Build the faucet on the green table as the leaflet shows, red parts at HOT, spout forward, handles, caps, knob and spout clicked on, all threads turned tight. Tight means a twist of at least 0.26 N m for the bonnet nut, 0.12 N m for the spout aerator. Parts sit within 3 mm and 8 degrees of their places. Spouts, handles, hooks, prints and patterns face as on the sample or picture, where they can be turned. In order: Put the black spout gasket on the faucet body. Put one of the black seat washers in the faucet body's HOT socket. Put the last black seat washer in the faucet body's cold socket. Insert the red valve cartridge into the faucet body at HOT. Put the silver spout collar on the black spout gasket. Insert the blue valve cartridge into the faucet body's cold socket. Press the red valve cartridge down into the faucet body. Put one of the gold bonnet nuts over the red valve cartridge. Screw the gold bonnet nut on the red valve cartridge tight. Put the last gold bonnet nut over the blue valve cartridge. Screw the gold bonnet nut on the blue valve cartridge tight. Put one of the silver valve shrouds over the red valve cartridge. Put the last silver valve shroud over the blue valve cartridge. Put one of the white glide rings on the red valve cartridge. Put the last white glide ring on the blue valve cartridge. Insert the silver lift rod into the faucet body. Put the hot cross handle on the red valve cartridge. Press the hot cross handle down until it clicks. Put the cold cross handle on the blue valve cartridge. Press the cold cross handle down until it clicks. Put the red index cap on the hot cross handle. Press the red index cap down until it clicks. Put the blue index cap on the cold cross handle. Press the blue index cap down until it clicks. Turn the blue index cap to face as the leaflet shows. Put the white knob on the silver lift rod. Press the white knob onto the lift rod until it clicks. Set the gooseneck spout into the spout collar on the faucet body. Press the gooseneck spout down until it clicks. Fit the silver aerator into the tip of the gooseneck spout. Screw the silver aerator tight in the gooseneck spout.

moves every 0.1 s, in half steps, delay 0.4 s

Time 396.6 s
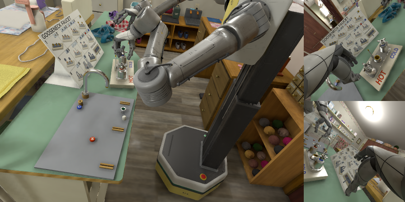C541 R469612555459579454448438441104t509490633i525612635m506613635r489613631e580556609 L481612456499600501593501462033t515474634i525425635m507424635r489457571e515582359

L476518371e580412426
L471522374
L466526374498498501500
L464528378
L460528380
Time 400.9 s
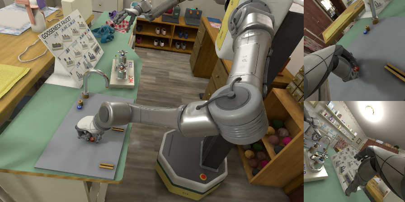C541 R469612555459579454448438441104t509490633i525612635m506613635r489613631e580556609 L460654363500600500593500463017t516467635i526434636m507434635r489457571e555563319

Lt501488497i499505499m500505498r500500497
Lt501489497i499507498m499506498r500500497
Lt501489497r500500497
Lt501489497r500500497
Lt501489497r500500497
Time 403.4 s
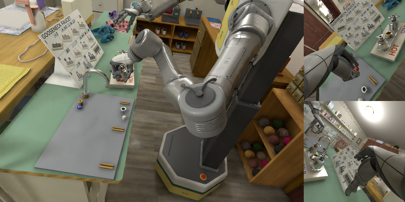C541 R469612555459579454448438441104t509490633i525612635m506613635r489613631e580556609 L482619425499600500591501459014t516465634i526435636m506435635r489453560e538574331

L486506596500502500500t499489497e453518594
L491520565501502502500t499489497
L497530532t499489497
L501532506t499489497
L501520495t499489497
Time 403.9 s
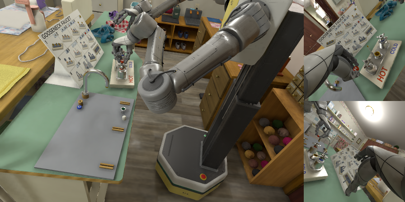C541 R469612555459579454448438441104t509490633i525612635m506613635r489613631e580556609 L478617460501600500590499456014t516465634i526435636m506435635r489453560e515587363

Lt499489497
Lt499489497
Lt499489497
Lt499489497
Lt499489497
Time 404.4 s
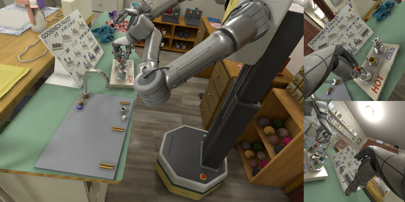C541 R469612555459579454448438441104t509490633i525612635m506613635r489613631e580556609 L477623469500600500590500456014t516465634i526435636m506435635r489453560e514592371

Lt499489497i499507498
Lt499489497
L502500496t499489497
L501500495t499489497m501505498
Lt499489497
Lt498489497
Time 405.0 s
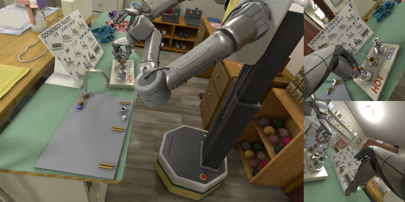C541 R469612555459579454448438441104t509490633i525612635m506613635r489613631e580556609 L477623469500600500590500456014t516465634i526435636m506435635r489453560e514592371

Lt499489497
Lt499488497
L502500499t499488497
L502504499500502500500t499488497
L502506499t499488497
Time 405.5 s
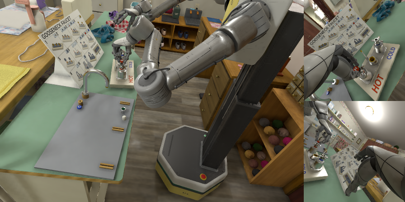C541 R469612555459579454448438441104t509490633i525612635m506613635r489613631e580556609 L477623469500600500590500456014t516465634i526436636m507435635r489453560e514592371

L501506497t499488497
L502506499t499488497
L502504499t499488496
L503504498t499488496
L502506496t499488496
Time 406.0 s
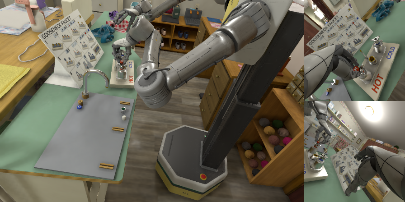C541 R469612555459579454448438441104t509490633i525612635m506613635r489613631e580556609 L477624469500600500589500455014t516465635i526436636m507435635r489453560e514592371

L501506497t499488497
Lt499488497
Lt499488497
Lt499488496m499504499
Lt499488496
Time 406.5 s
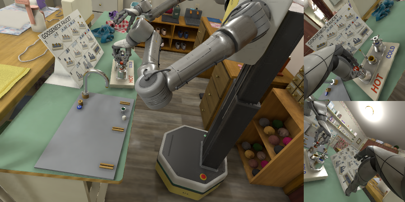C541 R469612555459579454448438441104t509490633i525612635m506613635r489613631e580556609 L477626469500600500589500455014t516465634i526436636m507436635r489453560e515593371

Lt499488496
L501502497t499488497
L498502497t499488497
L499502494t499488497
L501500495t499488496
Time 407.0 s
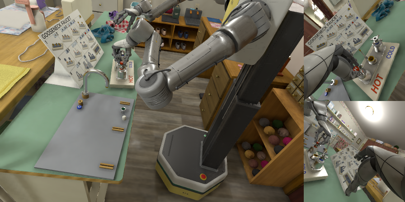C541 R469612555459579454448438441104t509490633i525612635m506613635r489613631e580556609 L477626469500600500589500455013t516466634i526436636m507436635r489453560e515593371

L504498495t499488496
Lt499488496
L505498497t499489497i498507497
L504498500t499489497
Lt499489497
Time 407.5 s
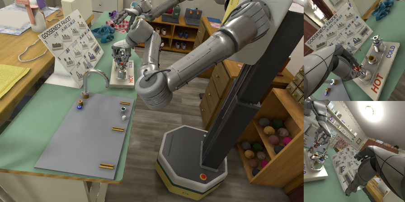C541 R469612555459579454448438441104t509490633i525612635m506613635r489613631e580556609 L477626469500600500589500455013t516465634i526436636m506436635r489453560e515593370

L503498501t499490497
L501498502t499489497
Lt498489497
L501498497t498489497
Lt498489497
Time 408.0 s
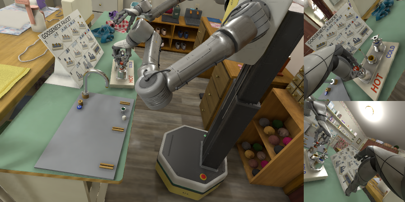C541 R469612555459579454448438441104t509490633i525612635m506613635r489613631e580556609 L477626469500600500589500455014t516465634i526435635m506435635r489453560e515593371

Lt498489497
Lt498489497
Lt498489497
Lt498489497
Lt498489497
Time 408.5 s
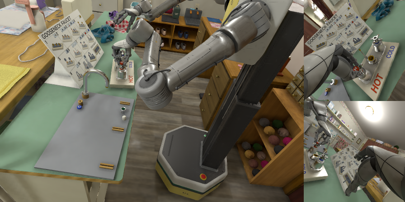C541 R469612555459579454448438441104t509490633i525612635m506613635r489613631e580556609 L477626469500600500589500455014t516465634i526435635m506436635r489453560e515593371

Lt498489497i499507498
Lt498489497
Lt498489497
Lt498489497
Lt498489497
Lt498489497
Lt499494499i499503499m500502499
Lt500499500i500501500m500501500
Lt500501500i500499500m500499500
hold
Li500499500m500499500
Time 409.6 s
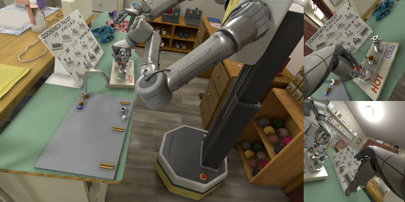C541 R469612555459579454448438441104t509490633i525612635m506613635r489613631e580556609 L477626469500600500589500455014t516465634i526435635m506436635r489453560e515593371

Lt500501500i500499500m500498500
Lt499504500i500495500m500495500
Li500496500
Lt500502500i500497500m500496500r500502503
Lr500503507
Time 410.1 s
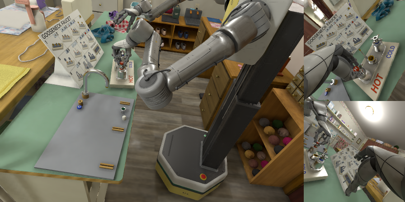C541 R469612555459579454448438441104t509490633i525612635m506613635r489613631e580556609 L477626469500600500589500455017t516467635i526434635m506434636r489453560e515593371

Lr500503507
Lr500501506
Lr500500504
hold
L503492498
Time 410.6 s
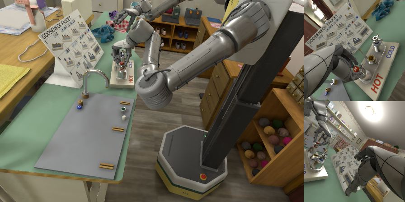C541 R469612555459579454448438441104t509490633i525612635m506613635r489613631e580556609 L477626469500600500589500455026t515471635i526429635m506428636r489456566e515593371

L503478498r500500501
L501476497
hold
hold
L502498499
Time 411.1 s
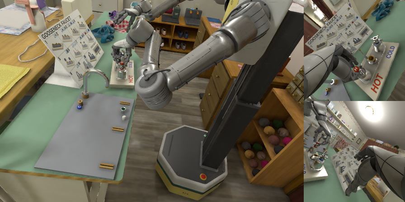C541 R469612555459579454448438441104t509490633i525612635m506613635r489613631e580556609 L477625469500600500589500455026t515471635i526429635m506428636r489457571e515593371

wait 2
L501498490t501497500i500502500m500502500
L502498483t501494500i500505500m500505500
Lt501494500i500505500m500505500
Lt501495500i500506500m500505500
Lt501495500i500506500m500505500
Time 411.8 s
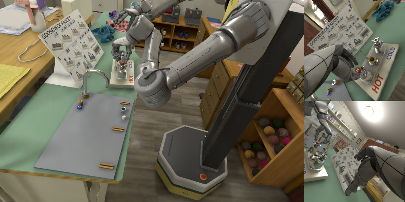C541 R469612555459579454448438441104t509490633i525612635m506613635r489613631e580556609 L477623469500600500589500455026t515471635i526429635m506428636r489457571e514592371

L502498499t501495500i499506500m500505500
Lt501495500i499506500m500506500
Lt501495500i500506500m500506500
L501500497t501495500m500506500
L501504497t500498499i500502499m500501499
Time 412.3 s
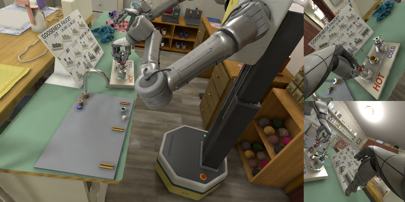C541 R469612555459579454448438441104t509490633i525612635m506613635r489613631e580556609 L477623467500600500589500455009t516462635i526438636m506436636r489457571e515591369

L502510499t501494498i499504498m500503498r500500499
L503512498t501489497i498506498m500505498r500500497
L503516498t501492498i499504499m500504499r500500497
L505518497t500496499i499502499m500501500r500500497
L504520495r500500497
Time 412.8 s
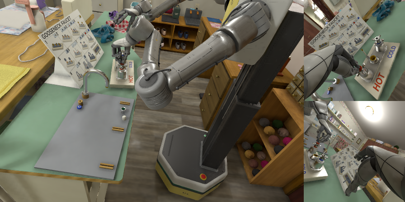C541 R469612555459579454448438441104t509490633i525612635m506613635r489613631e580556609 L477623467500600500589500455000t517456634i526444635m506443635r489457571e515591369

hold
L504520495t501494498i500503499m500501499r500499498
Lt501490496i499505499m500503498r500499498
Lt501488496m500504498r500499497
Lt501488496
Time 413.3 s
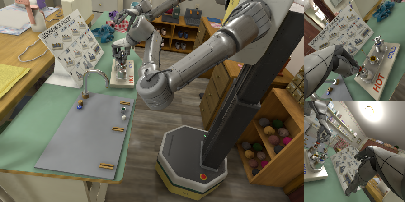C541 R469612555459579454448438441104t509490633i525612635m506613635r489613631e580556609 L476624467499600501589502455000t518455635i525446635m506446635r489456566e515592369

Lt501489496i499505498r500499497
Lt501489496
L504524495t501489496r500499498
L505528497t501489496
L507530496t501488496
Lt501488496
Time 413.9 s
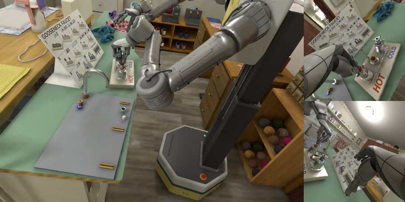C541 R469612555459579454448438441104t509490633i525612635m506613635r489613631e580556609 L476624467499600501589502455000t518455634i525446635m507447634r489455562e515592369

L507532496t501488496
Lt501488496
Lt501492497i499503499m500501500
Lt501492498r500500502
Lt501492497i499502499r500501503
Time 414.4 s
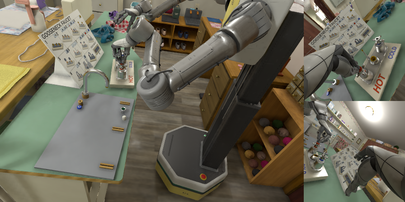C541 R469612555459579454448438441104t509490633i525612635m506613635r489613631e579556609 L476624467498600501589502455000t518455634i525447635m507447634r489454560e515592369

Lt501491497
L501500497500500500500t501491497
L502500496498500497500t500495498i500499500m500498500r500500502
L504498495t499503499i500494500m500492500r500501505
L509480495496500498500t499508500i501491500m500489501r500501506
L507460496t499508501i501491500r500501506
L503454498
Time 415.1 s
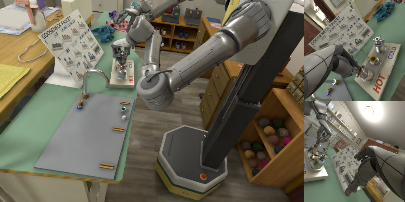C541 R469612555459579454448438441104t509490633i525612635m506613635r489613631e579556609 L476624467498600502589502455000t518455634i525445635m507447634r489455563e515593369

L503464498i500498500
L502478499t500501500
hold
hold
hold
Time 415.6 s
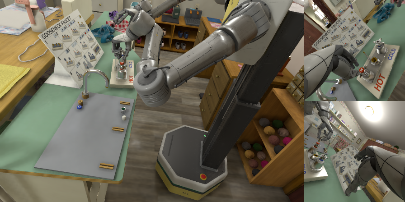C541 R469612555459579454448438441104t509490633i525612635m506613635r489613631e580556609 L477617467500600500589500455011t516463635i526435635m507435635r489456571e513589370

L492486482t499503500i500497500m500497500
L479470464500498500500t499507500i500494500m500493500
L465456444502494499500t498509500i500491500m500490500
L454448429502492499500t499507500e503450450
L444442415500490500500e507440440
L437444403498488501500
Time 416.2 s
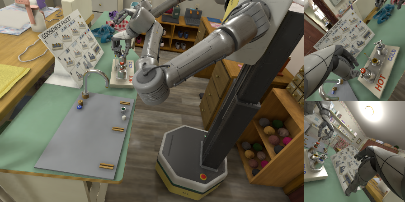C541 R469612555459579454448438441104t509490633i525612635m506613635r489613631e580556609 L476614466500600500589500455014t516464634i526434635m507435635r489456571e512587369

L430464395500486500500
L428490392501486502500
L429522393501488502500
L432548398498488501500
L437568403498488501500
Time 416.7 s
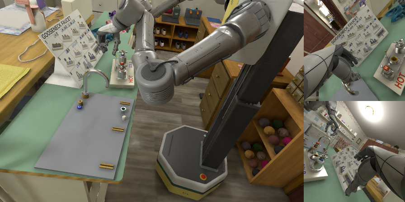C541 R469612555459579454448438441104t509490633i525612635m506613635r489613631e580556609 L462601446500600500593500462032t515473634i526425635m507425635r489456571e514574354

L441582410499490503500
L453596428499492503500
L467608447501492502500e515540505
L484606472e511548515
L498590492
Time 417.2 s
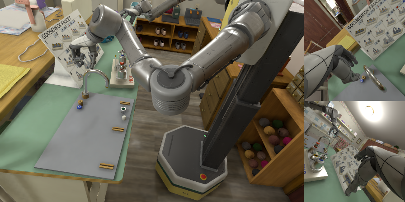C541 R469612555459579454448438441104t509490633i525612635m506613635r489613631e580556609 L443608418501600500596499473032t515473634i526425635m507425635r489456571e523571342

L504568502498500501500
L505546504
L504522502
hold
L503500501
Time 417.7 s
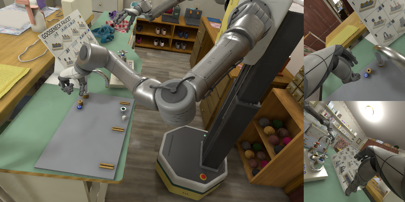C541 R469612555459579454448438441104t509490633i525612635m506613635r489613631e580556609 L435634406501600501598500478032t515473634i526425635m507425635r489456571e528581343

hold
hold
hold
L503498501
L502498503
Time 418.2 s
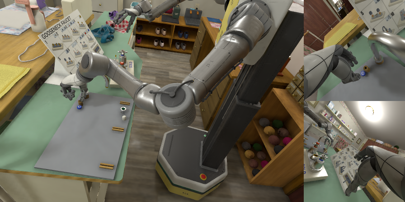C541 R469612555459579454448438441104t509490633i525612635m506613635r489613631e580556609 L435640406500600500598500478032t515473634i526425635m507425635r489456571e529585344

hold
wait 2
L503516498
L504536495
L504548495
L503550498
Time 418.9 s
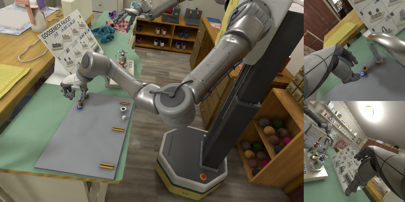C541 R469612555459579454448438441104t509490633i525612635m506613635r489613631e580556609 L435640407500600500598500478032t515473634i526425635m507425635r489456571e529585345

L503540501
L502526499
L502512499
hold
hold
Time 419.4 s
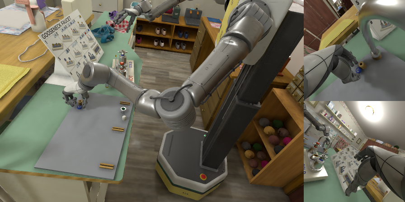C541 R469612555459579454448438441104t509490633i525612635m506613635r489613631e580556609 L435651406501600500598499478032t515473634i526425635m507425635r489456571e530590346

Lt501495500i500503500m500504500
Lt501493500i500504500m500505500
Li500504500m500505500
Lt501494500i500504500m500505500
Lt501495500i500504500m500505500
Lt501495500i500504500m500505500
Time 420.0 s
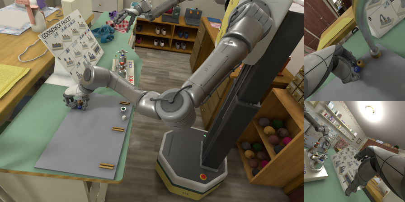C541 R469612555459579454448438441104t509490633i525612635m506613635r489613631e580556609 L435654406500600500598500478031t515473635i526426635m507426635r489456571e531592348

Lt501494500i499504500m500505500
Lt500499499i499499500m500506500
Lt501494498i499502499m500502499
Lt501489497i499504499m500503498r500500498
Lt501487497i500505499r500500497
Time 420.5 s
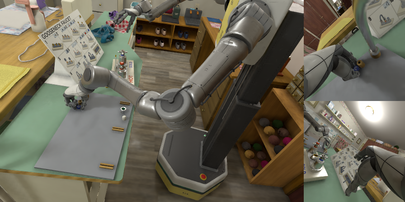C541 R469612555459579454448438441104t509490633i525612635m506613635r489613631e580556609 L435654406500600500598500478016t516466635i526432635m507434636r489456571e531592348

Lt501489497r500500497
Lt501491498m499504498r500500497
L503500501t500492498r500500497
Lt500492497r500500497
Lt500491497r500500497
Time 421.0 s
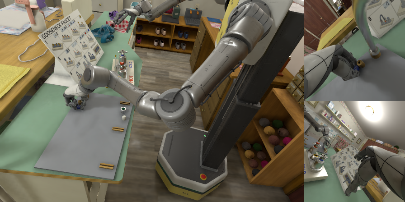C541 R469612555459579454448438441104t509490633i525612635m506613635r489613631e580556609 L435654406500600500598500478014t516464635i526432636m507435636r489456570e531592348

Lt500490497i498506498r500499497
L502486499t500489497r500499497
L502464499t500488497i499507498m500504498
L502434499t500489497r500499498
L502410499t500492498i499506498m500502499e485452481
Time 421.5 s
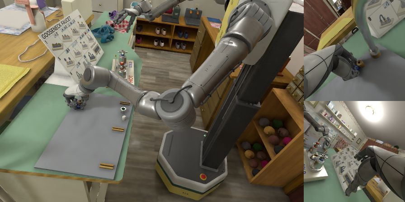C541 R469612555459579454448438441104t509490633i525612635m506613635r489613631e580556609 L435654406500600500598500478013t516463634i526432636m506436635r489456565e531592348

L502388499t500492497r500499499e479438480
L502372499t500490497i499507498m500503499e477434481
L503364501t500489497i499507498e478430483
L503360505t500488497m500504499
L513382530500504500500t500489497
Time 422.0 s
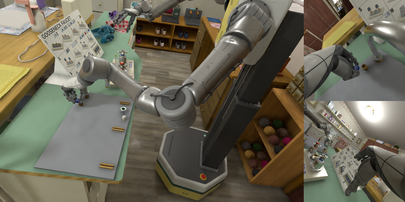C541 R469612555459579454448438441104t509490633i525612635m506613635r489613631e580556609 L435641406500600500598500478013t516463634i526432635m506436635r489454561e530586344

L529422571500512500500t500489496
L541460606500516500500t499489496
L546490624499518498500t499489497
L548506627499518498500t499489497
L550510626500518500500t499489497
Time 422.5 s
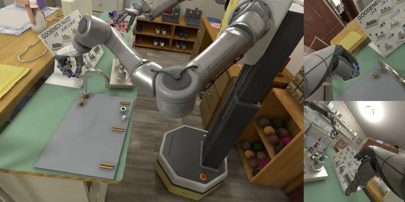C541 R469612555459579454448438441104t509490633i525612635m506613635r489613631e580556609 L436608409500600500597501477013t516463634i526432635m506436635r489454561e524568340

L553512627502518499500t499489497e460530574
L552514625502518499500t499489497e461528580
L550516626502518499500t499489497e464530586
L550518626500518500500t499489497
L549520624501518502500t499489497
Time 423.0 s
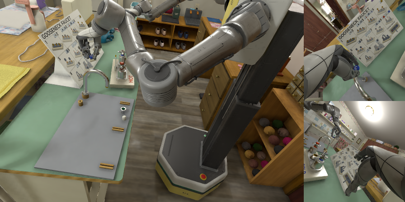C541 R469612555459579454448438441104t509490633i525612635m506613635r489613631e580556609 L448604441500600499592500462013t516463634i526432635m506437635r489454561e514574354

L549522624501518502500t499489496i498508498
L550522621502518499500t499490497i498507498m500503498
L548522618502518499500t498491497
L543526602503516501500t498490497e494514585
L533532578503512501500t498489497i499508498
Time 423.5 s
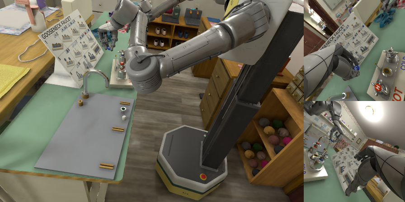C541 R469612555459579454448438441104t509490633i525612635m506613635r489613631e580556609 L461609475500600499585500447013t516463635i526432635m506437635r489454561e505582378

L520538546503508501500t498489497
L507538517t498489497
L503530498t498489496
L501514495500500500500t498489496
Lt498489496
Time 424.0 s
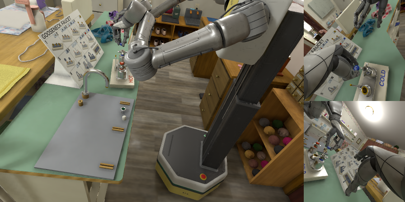C541 R469612555459579454448438441104t509490633i525612635m506613635r489613631e580556609 L473617505500600499576499435013t516463634i526432635m506437635r489454561e503587401

Lt498489497
Lt498489497
Lt498489497
Lt498489497
Lt497489497
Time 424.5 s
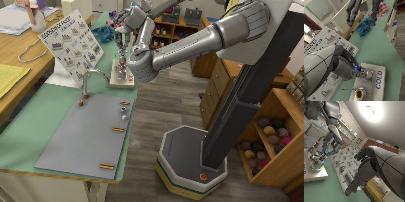C541 R469612555459579454448438441104t509490633i525612635m506613635r489613631e580556609 L474623507500600500575500434013t516463634i526432636m506437635r489454561e504590403

Lt497489497
L501498495t497489497m500502500
Lt497489497
Lt497489496
Lt497489497m500503499
Lt497489497
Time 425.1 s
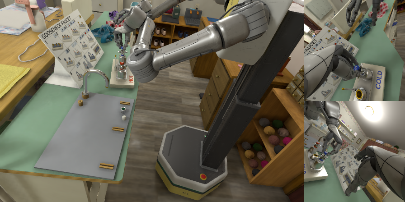C541 R469612555459579454448438441104t509490633i525612635m506613635r489613631e580556609 L474623507500600500575500434013t516464634i526432636m506437635r489454561e504590403

Lt497489497
L502502499t497489497
L502504499t497489496
L503506498t496489496
L502504496t496489496
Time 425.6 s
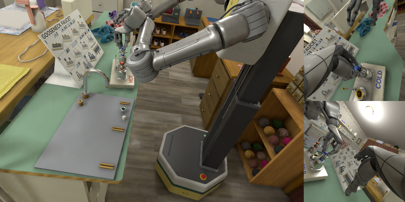C541 R469612555459579454448438441104t509490633i525612635m506613635r489613631e580556609 L474623507500600500575500434013t516463634i526432636m506436635r489454561e504590403

L501504497t496489497
L501504497t496489497
L502506499t496489497
L503506498t496489497
Lt496489497
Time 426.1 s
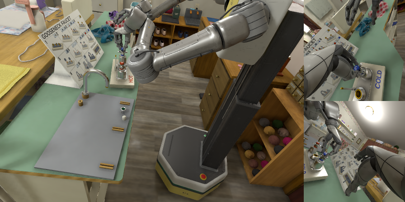C541 R469612555459579454448438441104t509490633i525612635m506613635r489613631e580556609 L474625507500600500575500434013t516463634i526432636m506436635r489454561e505591403

Lt496489497
Lt497491497m501502499
Lt497492498i499506498
Lt498494498i499505498m500501499
Lt499498500i500501500m500501500
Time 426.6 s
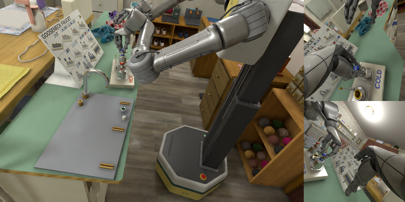C541 R469612555459579454448438441104t509490633i525612635m506613635r489613631e580556609 L474626507500600500575500434013t516463634i526432636m506436635r489454561e505592403

Lt500499500i500499500m499500500
Lt500501500m500499500
Li500499500m500499500
Lt500501500m500499500
L501498497t500503500i500497500m500497500
